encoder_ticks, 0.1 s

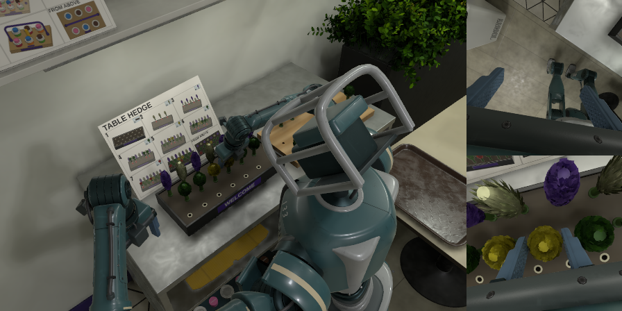R joints 79 49 -80 117 64 -92 83, 470 -205 960, 33 -10 -94, -30 -95 0, 48. L joints 129 64 -94 109 117 -112 50, 361 297 1184, 1 0 -100, 0 -100 0, 110. Torso joints 398. Base. Camera -81 519 1897, 41 -57 -71, -84 -53 -6
2942,2608,1138,3377,2771,1002,2991,48,3514,2773,974,3294,3382,773,2622,110,398,0,0,2048

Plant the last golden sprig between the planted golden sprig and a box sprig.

2944,2605,1137,3373,2776,997,2988,52,3514,2773,974,3294,3381,774,2622,110,398,0,0,2048
